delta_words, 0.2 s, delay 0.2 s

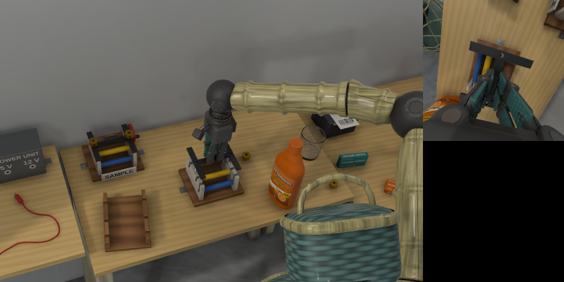R 107 1219 1087, -1 100 1, -36 -1 93, 12. Camera 1356, 6 73 68, 100 -8 0

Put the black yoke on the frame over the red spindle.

R right 1 down 4 tipaway 0 close 3
